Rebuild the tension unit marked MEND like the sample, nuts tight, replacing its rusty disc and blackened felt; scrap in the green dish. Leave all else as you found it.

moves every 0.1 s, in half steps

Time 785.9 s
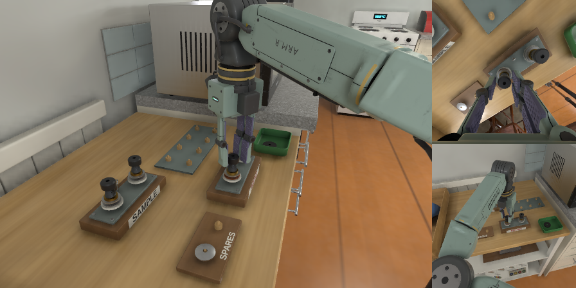C529 R510571368500600500589500545032e565530299

R499502502500618500500e499496502
R500500500500616500500
R500500500500616500500e502494501
R500500500500620500500
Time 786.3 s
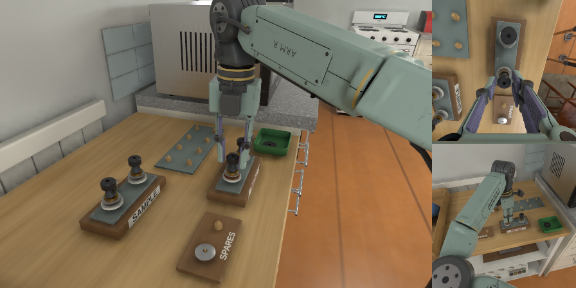C529 R509572368500600500594500465032e565530299

R502500501500620500500e499500502
R502500501500618500500e502494501
R500500500500618500500
R500498500500620500500e497506501
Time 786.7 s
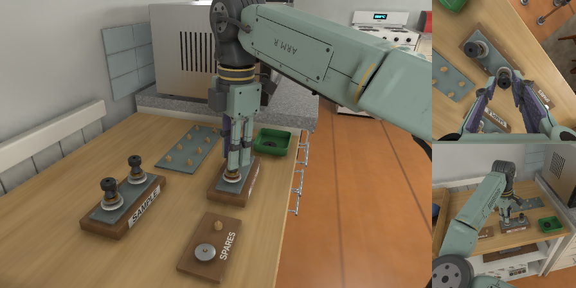C529 R510571368500600500537500407032e565530299

R500502500500620500500e502494501
R500500500500612500500
R500498500500572500500
hold
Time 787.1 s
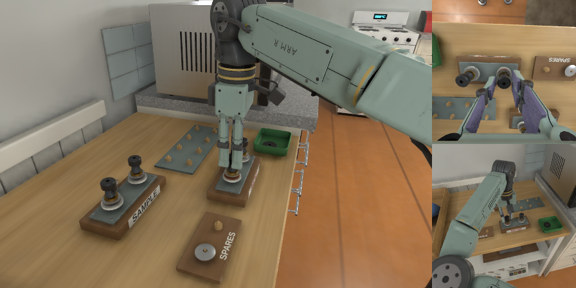C529 R510571368500600500466500406032e564530299

hold
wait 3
R500502500
hold
hold
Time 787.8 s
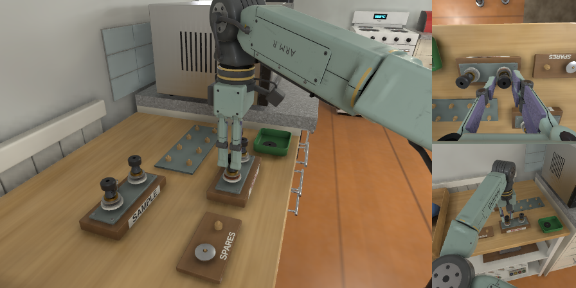C529 R509572368500600500465500406032e564531299

R500502500
hold
hold
R500500500500492500488
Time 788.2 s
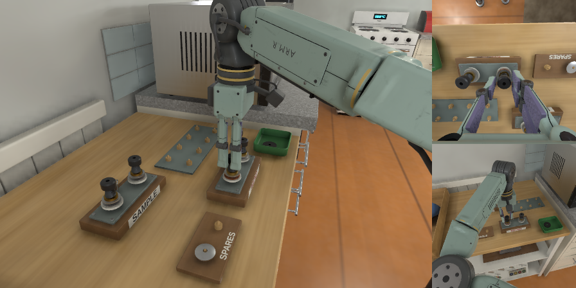C529 R510572368500600500465500406032e564531299

R500500500500478500500
R500500500500444500500
R500498500500408500500
R500498500500388500500
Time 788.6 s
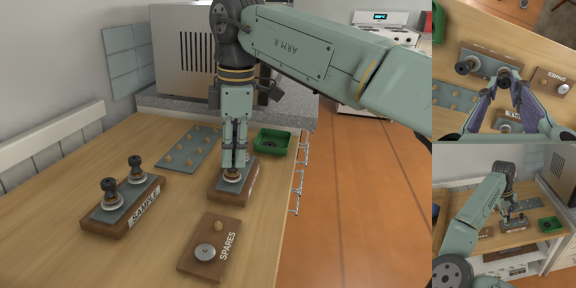C529 R509572368501600500512500401024e565528299

R500498500500384500500
R500498500500384500500
R500498500500382500500e517456506
R500498500500382500500e507480504
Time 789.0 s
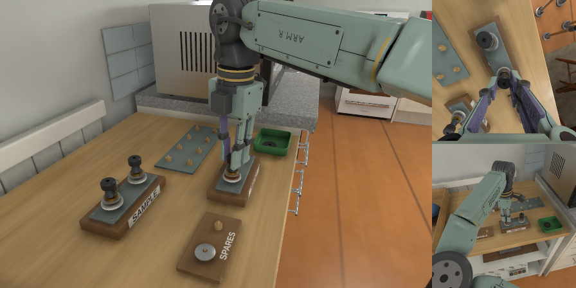C529 R509572368500600500581500441024e568521300

R500498500500382500500e504492502
R500498500500386500500e498504499
R500498500500382500500e500500500
R500498500500382500500e496508498
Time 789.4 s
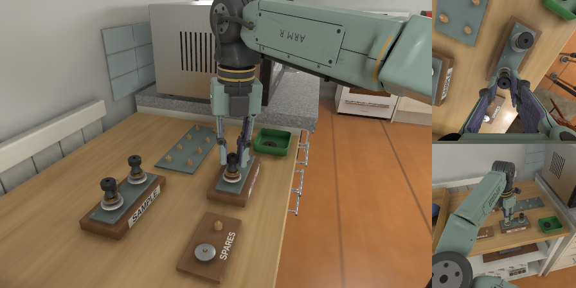C529 R509572368500600500600500509024e568521300

R500498500500384500500e498504499
R500498500500384500500e502496501
R500498500500382500500e500500500
R500498500500382500500
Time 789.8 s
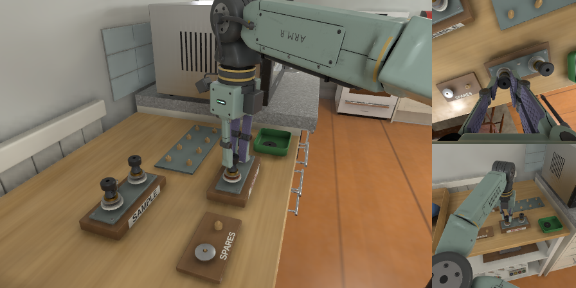C529 R510572368500600500553500585024e568521300

R500498500500382500500e498504499
R500498500500384500500
R500498500500382500500e498504499
R500498500500382500500e500500500
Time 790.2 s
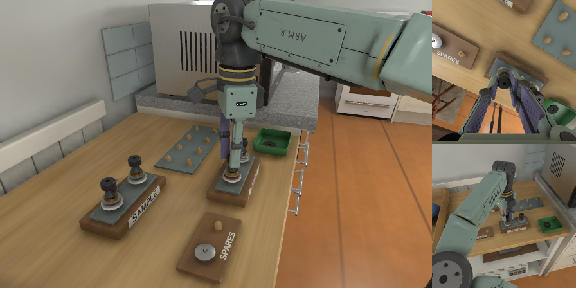C529 R510572368500600500474500597024e568521300

R500498500500382500500e502496501
R500498500500382500500e500500500
R500498500500384500500
R500498500500382500500e497504501
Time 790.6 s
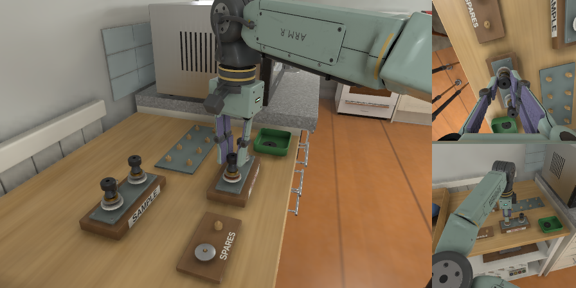C529 R510572368500600500417500555024e568520300

R500498500499384502500e499500502
R500498500500384500500
R500498500500392500500
R498498499500426500500
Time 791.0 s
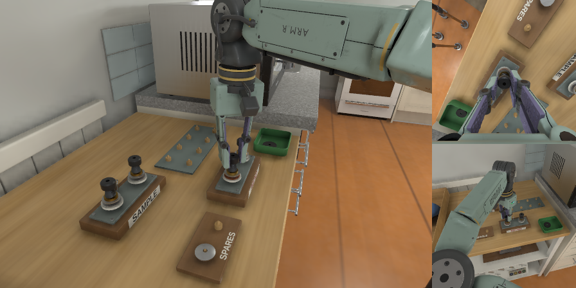C529 R510572368500600500404500471024e569518301

hold
hold
hold
R500498500500546500510
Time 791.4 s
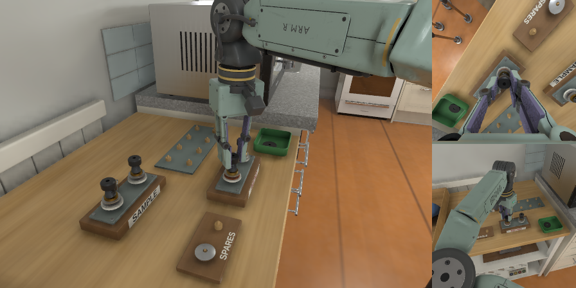C529 R510572368500600500405500468024e570516301

R500498500500594500508
R499498497500618500500
R500500500500620500500e484542492
R500502500499618502500
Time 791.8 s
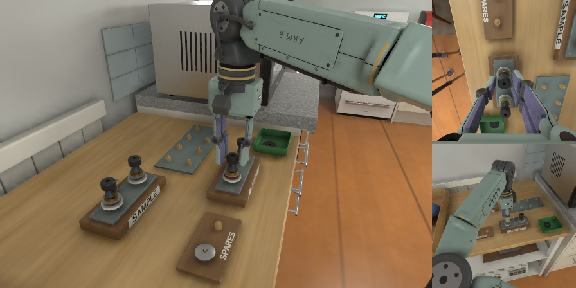C529 R510571368500600500411500546032e567523299

R500502500499616502500
R500500500500620500500
R500500500500618500500
R500500500500618500500e497506501
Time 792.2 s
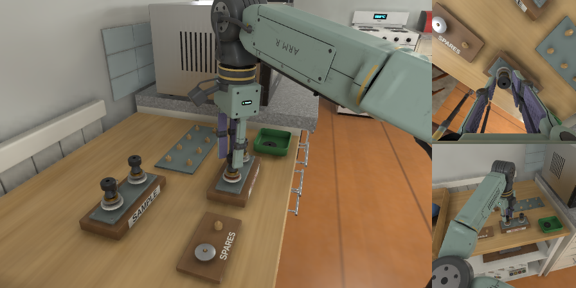C529 R510572368500600501475499597032e565530299

R500500500498620499500
R500498500500618500500e497504501
R498502499500618500500e502494501
R498502499500616500500
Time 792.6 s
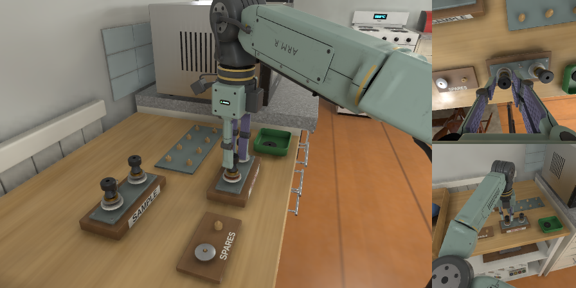C529 R509572368500600501546499589032e565530299

R500500500500618500500e497506501
R499500502500618500500e500498500
R500500500500616500500
R502498501500618500500e502494501
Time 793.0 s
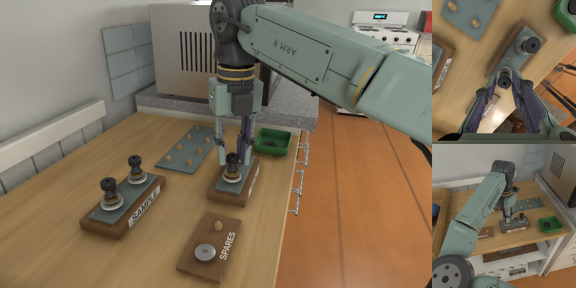C529 R509571368500600500599500516032e564530299

R500500500500618500500e503496499
R500500500500618500500
R500500500500618500500e500500500
R499500502500618500500e502494501
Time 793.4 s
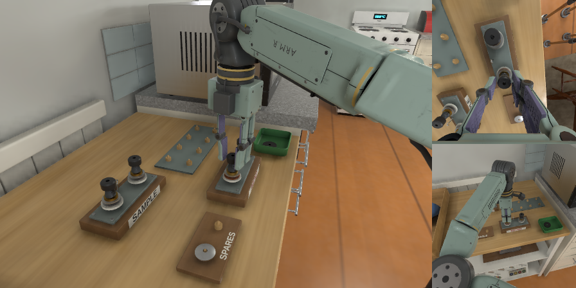C529 R509572368500600500578500438032e564530299

R502500501500616500500
R502500501500620500500e500498500
R500502500500618500500e502494501
R500498500500620500500
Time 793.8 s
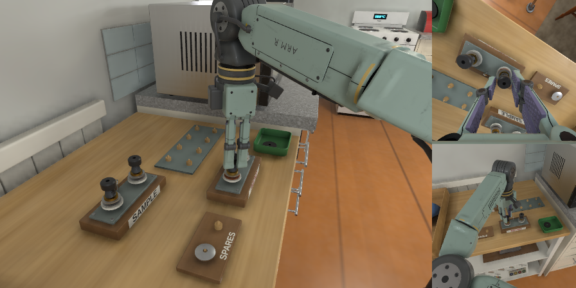C529 R509571368500600500517500401032e565529299

R500500500500612500500e500500500
R500500500500570500500e504486500
R501500498500528500500
hold
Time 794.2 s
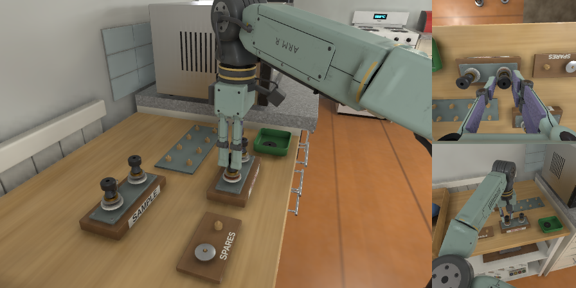C529 R510571368500600500464500407032e565529299

hold
R499500502500490500488
R499500502500478500500
R500500500500442500500
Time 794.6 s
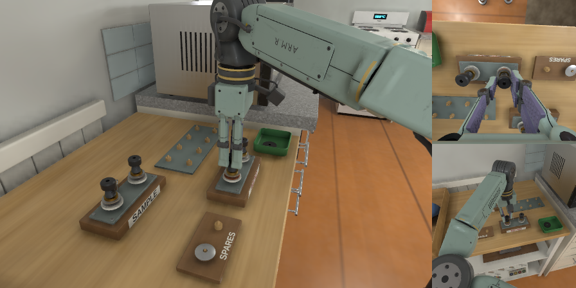C529 R509572368500600500474500403025e565529299

R500500500500406500500
R500498500500386500500
R500498500500384500500e514460507
R500498500500384500500
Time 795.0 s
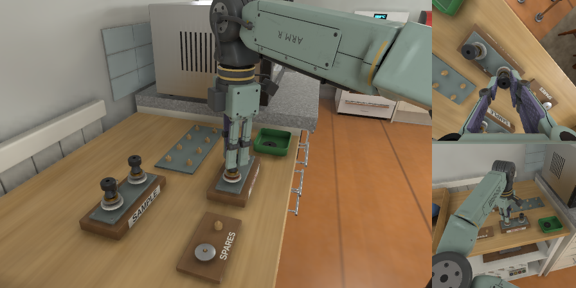C529 R509572368500600500541500409024e567523300

R499498502500382500500e504490502
R499498502500382500500
R499498502500382500500e496508498
R499498502500384500500
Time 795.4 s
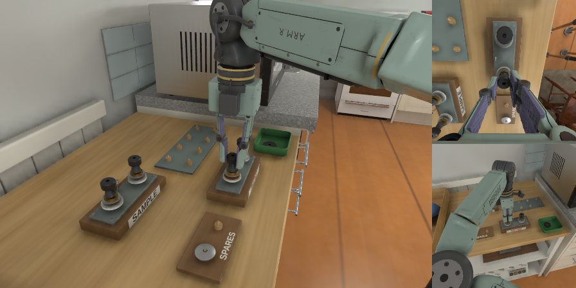C529 R510572368500600500598499478024e568520300

R499498502502382501500e499506497
R497498501502384501500e501504498
R497498501500382500500e503500499
R497498501500384500500e500500500
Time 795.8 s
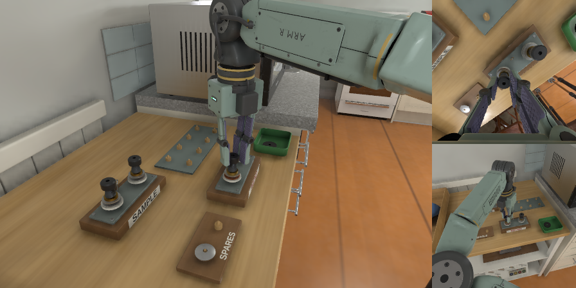C529 R510572368501600500582499557024e568521300

R497498501499382502500e501500498
R497498501499384502500e497508496
R498498499499384502500
R498498499499380502500e499506497
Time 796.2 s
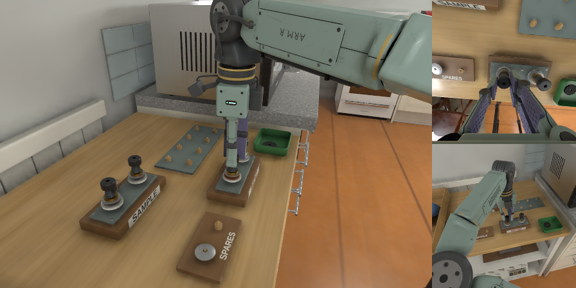C529 R510571368500600500524500597024e568521300

R498498499499384502500
R498498499500382500500e500502500
R498498499499384502500e500500500
R498498499499382502500e500500500
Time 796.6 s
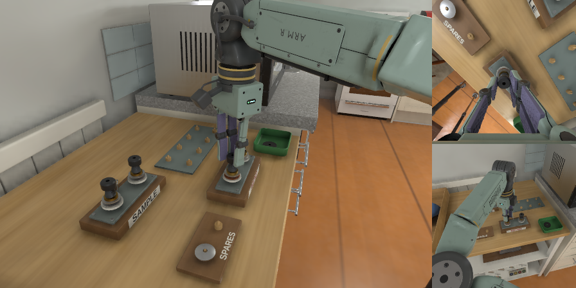C529 R510571368500600500437500578024e568521300

R498498499500382500500e500500500
R498498499500382500500e504492502
R500498500500382500500e500500500
R500498500500382500500e502496501
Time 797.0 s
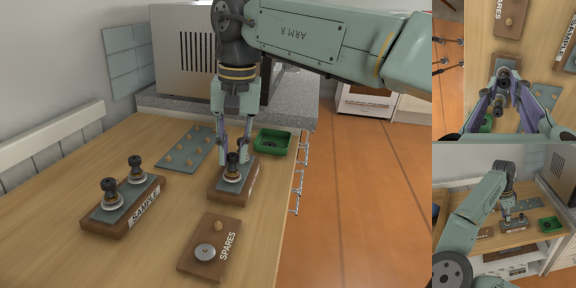C529 R510571368500600500400500507024e568520300

R500498500500392500500
R500496500500428500500
R500492500500470500500
hold
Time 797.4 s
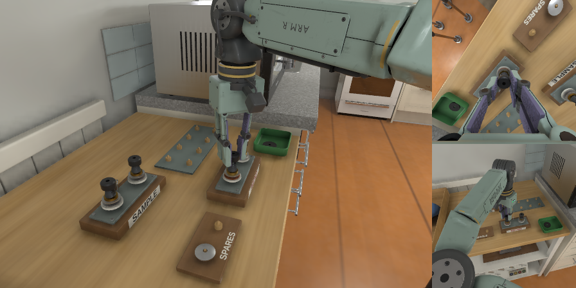C529 R510570368500600500406500465024e569518301

hold
hold
R500498500
R499494502500504500500
R491484518500522500500
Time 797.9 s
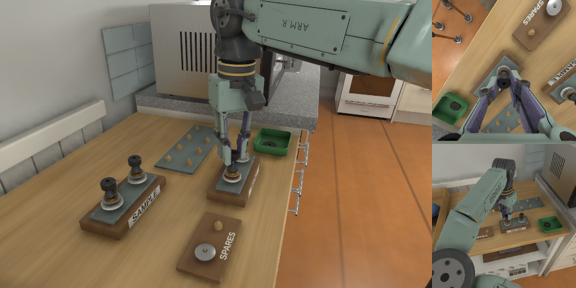C529 R509569369500600500406500467024e569517301

R479476541500540500500
R465482570498550499500
R457492590499554502500
R453506599499552502500
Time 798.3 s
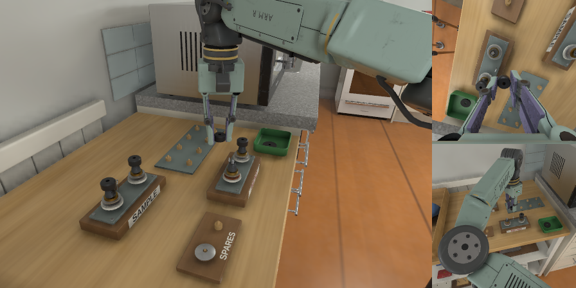C529 R502566383500600500400500502024e560518312

R452514601501552503500
R453526599502552501500
R453534593502554501500
R465540570499554502500
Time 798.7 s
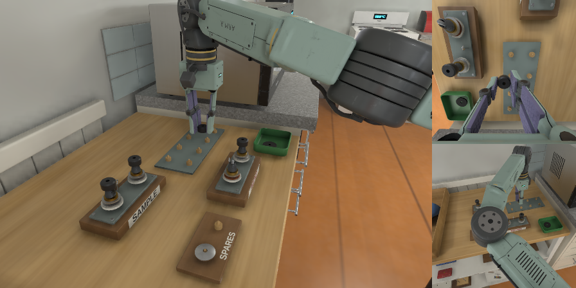C529 R493572403501600500408501538024e549524331

R479538543501548503500
R491524518501532503500
R497510505
hold
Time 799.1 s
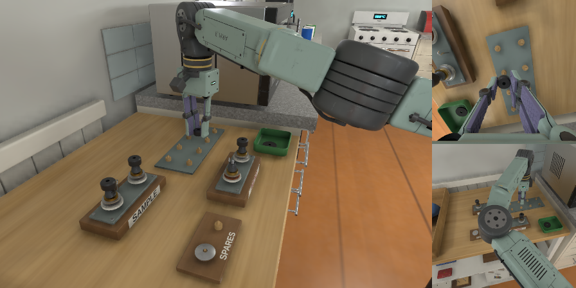C529 R491576406499600500416500555024e547527336

hold
R498518499
R500536500
R500546500
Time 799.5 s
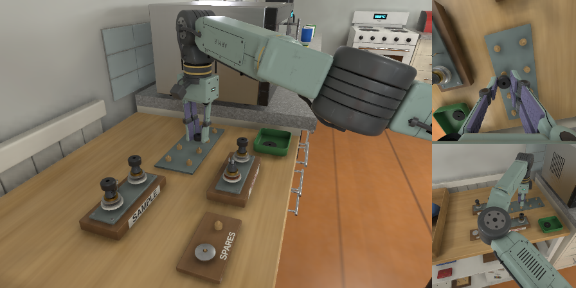C529 R491579406500600500416500555024e546529336

R500540500e492528494
R500530500e493524496
R500518500e496512498
R500510500e501502498
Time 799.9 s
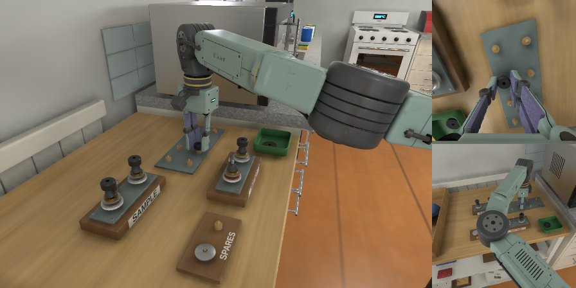C529 R491586406500600500416500555024e545533335

R500508500
hold
hold
hold
R500500500500500500510
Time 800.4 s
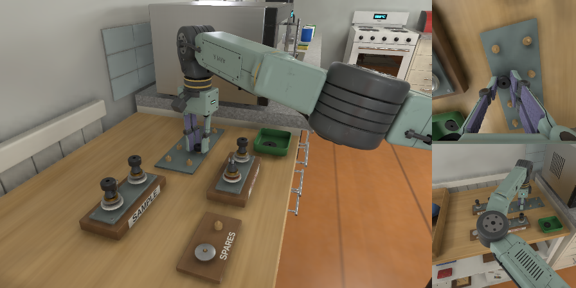C529 R491587406499600500416500555024e545533335

hold
hold
hold
R500484500
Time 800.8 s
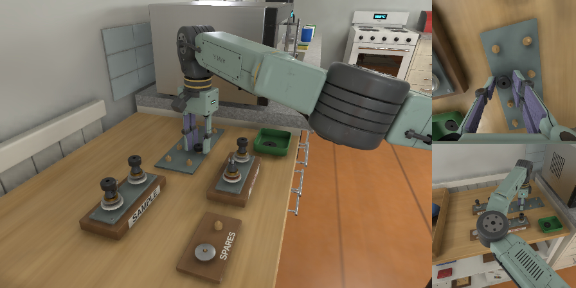C529 R491587406499600500416500555034e545533335

R500456500
R506434492500500500505
R513432473
R524438447
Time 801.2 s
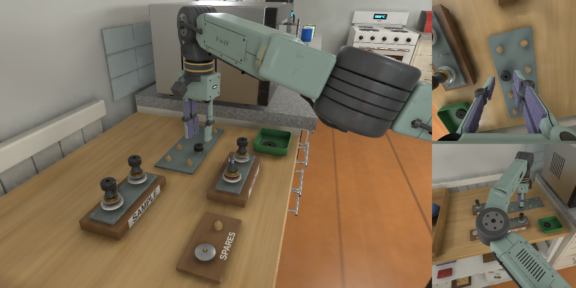C529 R492578405499600500416500555036e547528334

R536448424
R544458408
R547468403
R547480401
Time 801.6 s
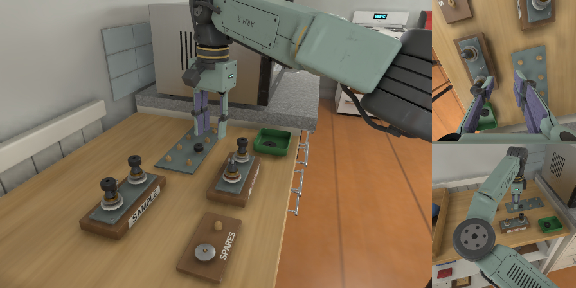C529 R500567387499600500416499554039e556523317

R547490401
R541502413
R531516437e535516444
R518520464
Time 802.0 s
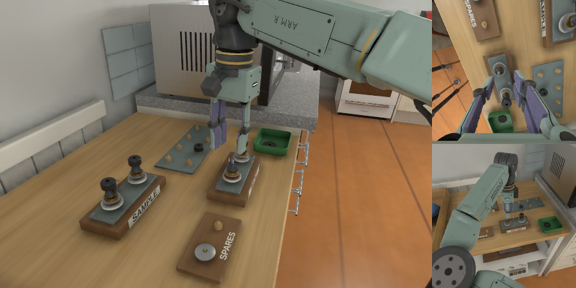C529 R509567370499600500416499555039e566523302

R507512486
hold
hold
hold
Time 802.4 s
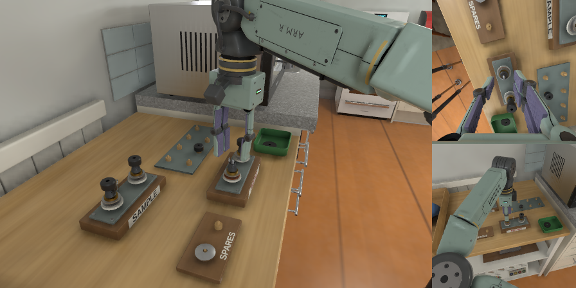C529 R510568368500600500416500555039e566524300

R500520500
R500542500
R501554498501500498500
R500548500
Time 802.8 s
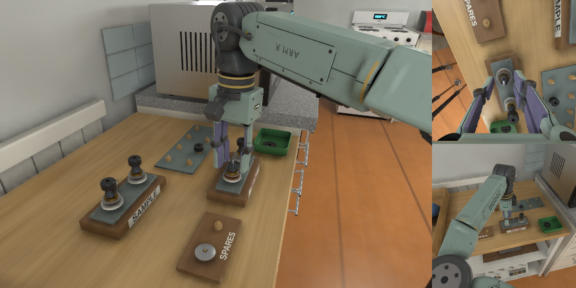C529 R510576368500600500416500555039e566527299

R500532500
R500516500
hold
hold
R500500500500500500486
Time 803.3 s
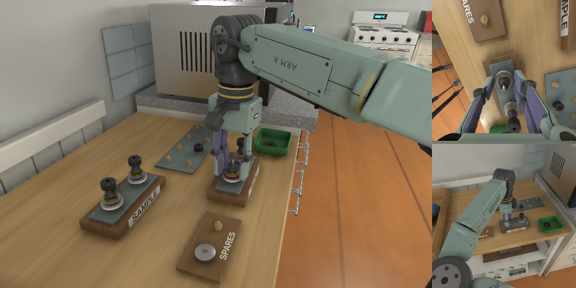C529 R510579368500600500416500555039e566529298

hold
hold
hold
hold
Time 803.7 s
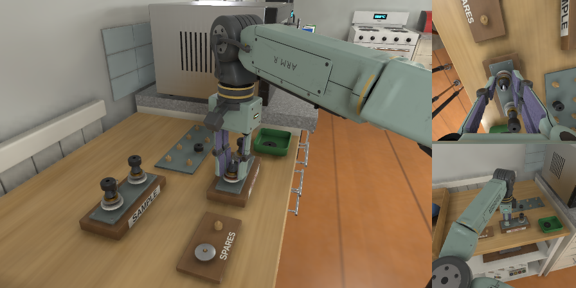C529 R510579368500600500416500555030e566529298

hold
R500498500500500500494
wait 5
R500488500
R500474500
